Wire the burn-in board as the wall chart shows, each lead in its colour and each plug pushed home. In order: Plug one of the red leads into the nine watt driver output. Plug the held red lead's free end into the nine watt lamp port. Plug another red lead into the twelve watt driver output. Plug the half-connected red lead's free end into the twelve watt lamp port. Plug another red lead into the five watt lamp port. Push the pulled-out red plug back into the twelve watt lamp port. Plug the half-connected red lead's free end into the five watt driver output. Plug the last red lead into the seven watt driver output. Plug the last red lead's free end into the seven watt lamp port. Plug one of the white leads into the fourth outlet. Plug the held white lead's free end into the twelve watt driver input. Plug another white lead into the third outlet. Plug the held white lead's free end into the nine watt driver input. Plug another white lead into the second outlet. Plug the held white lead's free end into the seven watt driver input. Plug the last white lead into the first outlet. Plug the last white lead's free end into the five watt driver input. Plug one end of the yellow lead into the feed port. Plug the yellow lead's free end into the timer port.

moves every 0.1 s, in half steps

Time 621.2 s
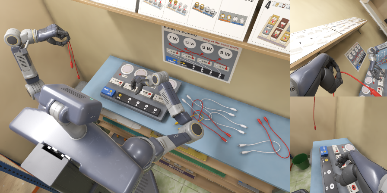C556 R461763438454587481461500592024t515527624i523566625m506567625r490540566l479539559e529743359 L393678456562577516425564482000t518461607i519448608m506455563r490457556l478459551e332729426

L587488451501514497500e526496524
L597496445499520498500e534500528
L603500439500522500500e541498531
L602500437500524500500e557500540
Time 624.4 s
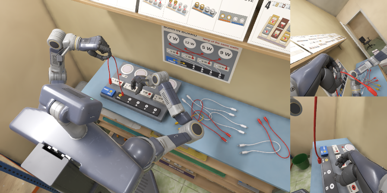C556 R461763438454587481461500592024t515527624i523566625m506567625r490540566l479539559e529743359 L444677424564576489425564512000t518461607i519448608m506455563r490457556l478459551e359724443

hold
hold
hold
hold
R491494496501500506500
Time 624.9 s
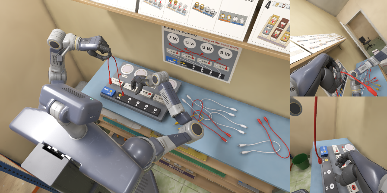C556 R460763438454587481461500592024t515527624i523566625m506567625r490540566l479539559e529743359 L444677424564576489425564512000t518461607i519448608m506455563r490457556l478459551e359724443

R479488492502500511500
R464488487501500509500
R453488482501500506500
R459492483
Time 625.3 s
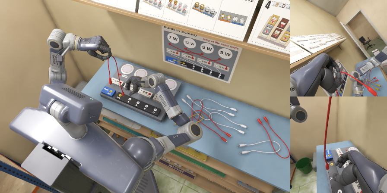C556 R453760436449584481461497592024t515527624i523566625m506567625r490540566l479539559e528746359 L444677424564576489424564512000t518461607i519448608m506455563r490457556l478459551e359724443

R473496486
R488498491
hold
hold
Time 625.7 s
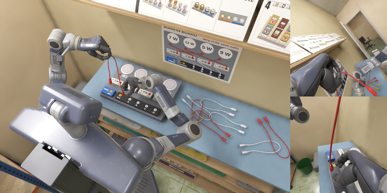C556 R449760435449584482461496592024t515527624i523566625m506567625r490540566l479539559e527746359 L444677424564576489425564512000t518461607i519448608m506455563r490457556l478459551e359724443

R499498494503502501500t500501500
R495496491503502498500t500506499i500498500m500498500r500500499l500500499
R485496488t500501500i500499500m499500500r500501500l500500501
R478496488t500505499i500497499m500497499r500500499l500500499
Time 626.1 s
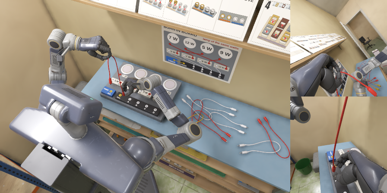C556 R448760433449585483462495592020t515530624i523565625m506566625r490540566l479539559e528746359 L444677424564576489425564512000t518461607i519448608m506455563r490457556l478459551e359724443

R479498489t500499500i500499500m500499500r500500501l500500501
R485498491t500504499i500498499m500497499r500500499l500500499e502496503
Rt501508498i500496499m500496499r500500497l501500497
Rt500497501i500502501m500501501r500500501l500500501
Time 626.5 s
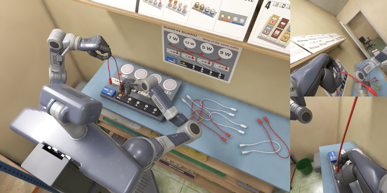C556 R445759432449585483462496592011t516536622i523562624m506562624r490540564l479539557e527746360 L444677424564576489425564512000t518461607i519448608m506455563r490457556l478459551e360725443

Rt500499501i500501501m500500501r500500501l500500501
R499500498t499497502i500500501m500499501r500500502l500500502
Rt500502501i500496500m500496500
Rt500504500i500495500m500496500
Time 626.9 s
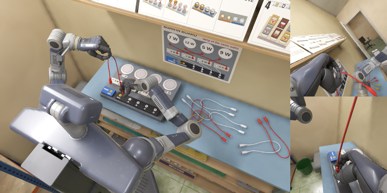C556 R444759432449585483462495592014t515532624i523562625m506561625r490540566l479539559e527746360 L444677424564576489425564512000t518461607i519448608m506455563r490457556l478459551e360724443

Rt500505500i500495500m500495500
R501498497t500505500i500495500m500495500
Rt500499500i500495500m500501500
Ri500495500
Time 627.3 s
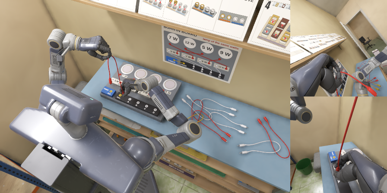C556 R445759432449585483462496592008t516535625i524555626m506559626r490540566l479539559e527746360 L444677424564576489425564512000t518461607i519448608m506455563r490457556l478459551e360724443

Ri500495500m500501499
Rt500506499i500499499m500496499
Rt500511497i499498498m500494498r500500498l500501498
Rt500509498r500500497l501500497
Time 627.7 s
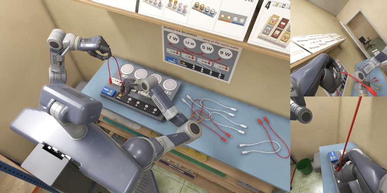C556 R445759432449585483462496592004t516536624i523553625m506559625r490540566l479539559e527746360 L444677424564576489425564512000t518461607i519448608m506455563r490457556l478459551e360724443

Rl501500497
Rt500508498m499494498r500500497l501500498
Rr500500497l500500498
Ri500498499m500493497r500500497l500500498
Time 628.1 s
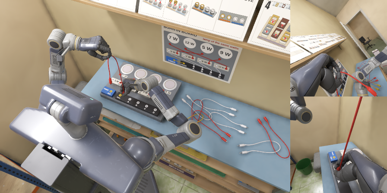C556 R445759432449585483462496592003t516538624i523552624m506559626r490540561l479539555e527746360 L444677424564576489425564512000t518461607i519448608m506455563r490457556l478459551e360724443

Rt499508497r500500497l500500498
Rt499504498i500499500m500496498r500500499
Rt499500500i500501501m499500500r500500501l500500501
Rt500499500i500502500m499501500
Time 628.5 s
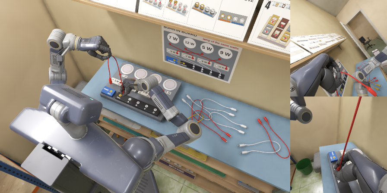C556 R445759432449585483462496592003t516537624i523552624m506560626r491540560l479539554e527746360 L444677424564576489425564512000t518461607i519448608m506455563r490457556l478459551e360724443

Rt500497500i500504500m500503500
Rt500496500i500505500m500504500r500500501
Rt500494500i500508501m500506500r500500502l500500501
Rt499495500i500508501m500502500l500500502
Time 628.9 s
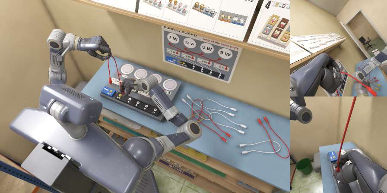C556 R445759432449585483462496592013t516533624i523558624m506564626r491540562l479539555e527746360 L444677424564576489425564512000t518461607i519448608m506455563r490457556l478459551e360724443

Rr500500503l501499502
Rl500500502
Ri500502500l500500502
R501500497r499500502
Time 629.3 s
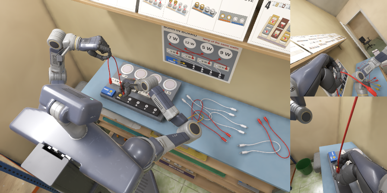C556 R445759432449585483462496592019t515530624i523563625m506564626r491540565l478539558e527746360 L444677424564576489425564512000t518461607i519448608m506455563r490457556l478459551e360724443

R503500498l500500501
R504502500t500504500i501496500m500494499
R502500499
Rt500504500i500496500m500494499l501500501
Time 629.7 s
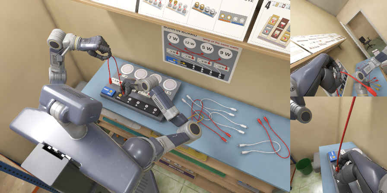C556 R445760432449585483462496592012t515533624i524561625m506559625r490540566l478539559e527746360 L444677424564576489425564512000t518461607i519448608m506455563r490457556l478459551e360724443

Rt500504500i500496500m500496500
Ri500496500m500496500
Rt499499500i500496500m500501500
Ri500495500
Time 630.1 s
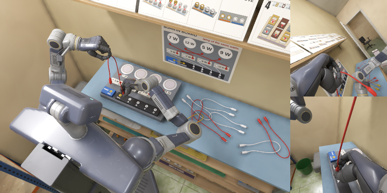C556 R445760432449585483462496592009t515533625i524556625m506558625r490540566l479539560e527746360 L444677424564576489425564512000t518461607i519448608m506455563r490457556l478459551e360724443

Ri500495500
Ri500495500
Rt501505499i499499499m500498499l500500499
Rt501509498i499499499m500496499r500500497l500500498
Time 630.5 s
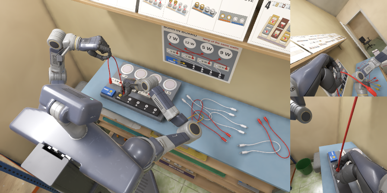C556 R445760432449585483462496592006t515534624i524552625m506559625r490540566l479539559e527746360 L444677424564576489425564512000t518461607i519448608m506455563r490457556l478459551e360724443

Rt501507498l501500497
Rt500506499i499498499m500496499r500500497
Rt500506499i499497499m500495498r500500497l501501497
Rt499506498r500500497
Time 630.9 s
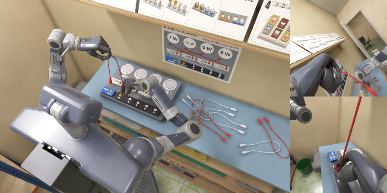C556 R445760432449585483462496592004t516536624i523552625m506558625r490540562l479540556e527746360 L444677424564576489425564512000t518461607i519448608m506455563r490457556l478459551e360724443

Rt499507498i500497499m500494498r500500497l500500498
R504502500502502499500t499508497m500493497r500501497l500500498 L501502497
R514508500502506496500l500500498 L502512499e495512496
R534514505503514493500 L502530503e492530491
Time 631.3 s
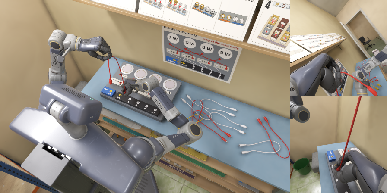C556 R446761433450585485464495593003t515536624i524551624m506558625r490540559l479540553e528746359 L444679425563576489424564512000t518461607i519448608m506455563r490457556l478459551e359725443

R558524511503526489500r500501498l500501498 L504552510502502499500e498554485
R580530516504536483500 L505574516e500578477
R599526519506544480500 L506596522500502500500e503596463
R603520521508546479500t499507498r500501499l500501499 L506606525499504498500e506602452
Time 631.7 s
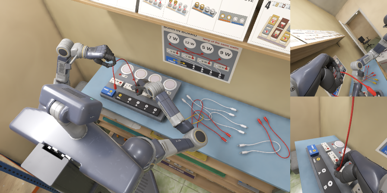C556 R464767437459591500489495599003t515536624i524551624m506558625r490541557l478541552e533746350 L445695429564576488425565513000t518461607i519448608m506455563r490457556l478459551e359742437

R586516522506538482500t499509498m499493497 L505600523501506497500e508592448
R565516521503528486500t499510497m499492496r500501499 L503584520502506499500e508570453
R540522515504518491500t499509497r500501499 L500560514500506500500e507546465
R520526509501508494500t499507498m500493497 L499538510500504500500e505528478
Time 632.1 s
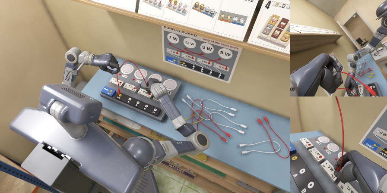C556 R480772443470595512511491599002t515537624i523550624m506558625r490542556l478542551e534747346 L446715434565575485427567517000t518461607i519448608m506455563r490457556l478459551e360759427

R508518502 L498518504499504498500e504514491
R502508499 L498504501
L499500498500502500500
hold
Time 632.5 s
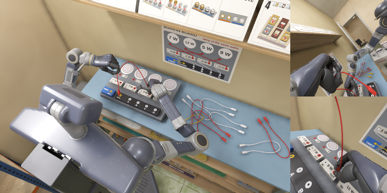C556 R481774443471595512512491599002t515537624i523550624m506558625r490543556l478542551e534748346 L446717434565574483428567518000t518461607i519448608m506455563r490457556l478459551e361761425

Rt499506498i499500500
Rt499507498
Ri500499500 L499498498
Rt499506498i501500500m500494497
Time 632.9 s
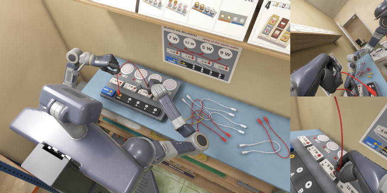C556 R481774443471595512512491599002t515536624i523550624m506558625r490543556l478542551e534748346 L446717434565574483428567518000t518461607i519448608m506455563r490457556l478459551e361761426

Rt499504499i500501501m500495498r500500501l501500501
hold
R499500498r500500502l501499502
Rt499506498i500498499m500494497
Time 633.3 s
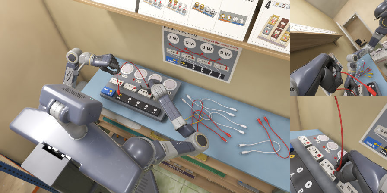C556 R481774443471595512512491599004t515536624i523552625m506558626r490542558l479541552e534748346 L445717434565574483428567518000t518461607i519448608m506455563r490457556l478459551e361760426

Rt499507498r499500500
R499498498t499508498m499493497l500501499
Rr500501498
hold
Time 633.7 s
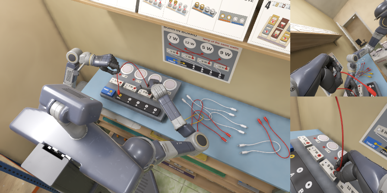C556 R481774443471595512512491599003t515536625i523551625m506558625r490543557l478542552e534748346 L445717434565574483428567518000t518461607i519448608m506455563r490457556l478459551e361760426

Rt499508497l500500499
R497500499500502500500
R496502500496502500500
R494506499
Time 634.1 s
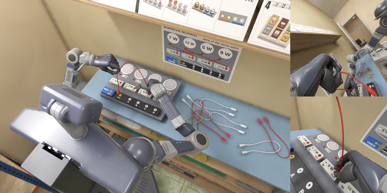C556 R480775443471595511512493599003t515536624i523551625m506558625r490543556l478542551e533748347 L445717434565574483428567518000t518461607i519448608m506455563r490457556l478459551e361760426

R497508499497500499500
R499508498
R499508498
R499506498
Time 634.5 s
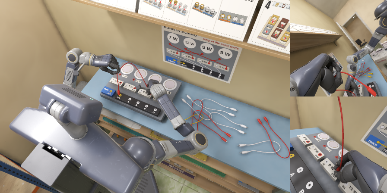C556 R480776444471595509512494599003t515536624i523551625m506558625r490543556l478542551e533748348 L445717434565574483428567518000t518461607i519448608m506455563r490457556l478459551e361760426

hold
Rt499509497i499498499m500492496
Rt499510497m500491496
Rt499511497i499497499
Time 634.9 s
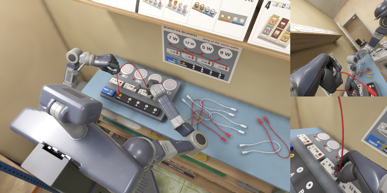C556 R480777444471595509512494599002t515537624i523550624m506558625r490543556l478542551e533749348 L445717434565574483428567518000t518461607i519448608m506455563r490457556l478459551e361760426

hold
R500502496t500516494i499495498m500488494
R500504496t500519492i499494497m500487493
R498508497t500520492i498493497m499486493
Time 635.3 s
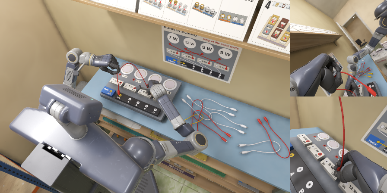C556 R480777443471595510512494599001t515537624i523548624m507558625r490543556l478542551e533749347 L445717434565574483428567518000t518461607i519448608m506455563r490457556l478459551e361760426

R498510497
R498510497i498495498
R498512497
R498514497
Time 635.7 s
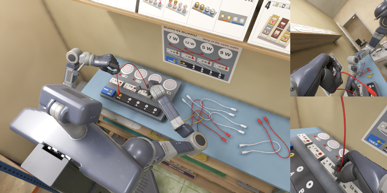C556 R480778443471595510512493599000t515538624i522549624m505558624r490543556l478542551e532750347 L445717434565574483428567518000t518461607i519448608m506455563r490457556l478459551e361760426

R499516498
R499516498
R498514497
R500510496
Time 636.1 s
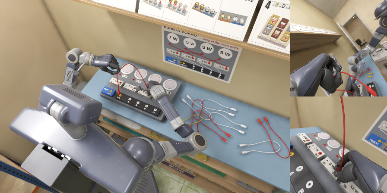C556 R480779444471595510512493599000t515538624i522549624m505558624r490543556l478542551e532750347 L445717434565574483428567518000t518461607i519448608m506455563r490457556l478459551e361761426

R500506496
R500502496
R500496496
R498492497t499518493i499493497
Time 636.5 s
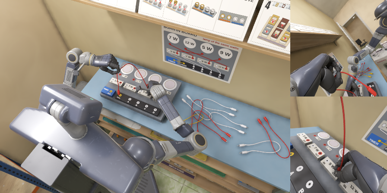C556 R480779443471595509512494599001t515538624i522549624m505558625r490543556l478542551e532750347 L445717435565574483428567518000t518461607i519448608m506455563r490457556l478459551e361761426

hold
hold
Rt499516494i499495498
Rt499518493
R500496496t499510497i499497499m500492497
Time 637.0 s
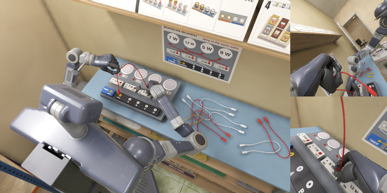C556 R480779443471595509512494599000t515538624i523548624m505558625r490543556l478542551e532750347 L446717435565574483428567518000t518461607i519448608m506455563r490457556l478459551e361760426

R501498497t500501500i499500500m500499500
R501500497t500499500i500501500m500501500
R505500497t500498500i500502500m500503500
R518492496t500497499i500503499m500503499
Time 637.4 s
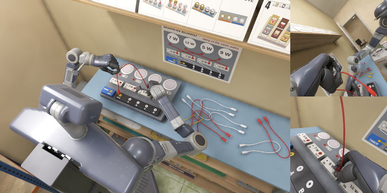C556 R480779443471595509512494599004t515536624i523550624m505560626r490543556l478542551e532750347 L445717434565574483428567518000t518461607i519448608m506455563r490457556l478459551e361760426

R539472495t500493500i501513501m500507500r500499502l500499501e518480487
R544458487t500492500i501517500m501508500r500498503l500499504e523474484 L502500496
R528458473i500514499m501504500r500497504l500499503e518482480 L505500497
R503466456500502504500t500496500i500506500r500499506l501499505e511496472 L511504495500496500500
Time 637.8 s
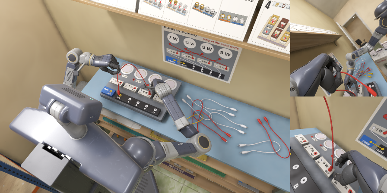C556 R486772440471595509512494599024t515528624i524567625m506568625r490541559l478540554e536746343 L446717434565574483428567518000t518461607i519448608m506455563r490457556l478459551e361761425

R496472437499506510500i500500501r500499505l500500503e509508454 L521512496502490499500
R511472430498512515500r500500504l500500503 L535520495502484499500
R540464440499518524500l500500502 L549528496500478500500
R554462455500520526500r500500502l501499502 L563536496500472500500
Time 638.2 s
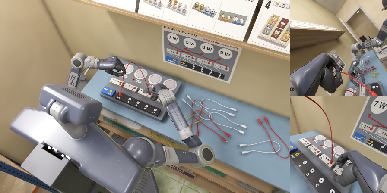C556 R490764427460591512522496597026t515526624i524568626m506567625r490540565l478540558e537749329 L454721434567574491427567509000t518461607i519448608m506455563r490457556l478459551e363764423

R545472470498514520500 L578544497500468500500
R526484484497508511500 L582546496500466500500
R510494494 L577544495500466500500
L567538494502470499500
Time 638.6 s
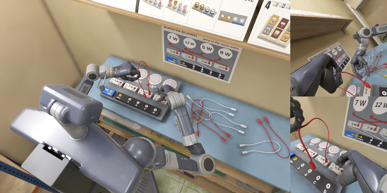C556 R496760423453587515530500595026t515526624i524567626m506567625r490540566l479539559e537751323 L471732434566575507426567491000t518461607i519448608m506455563r490457556l478459551e371771417

L553530495502476499500
L537522496502480499500
L524514497502486499500
L512506497
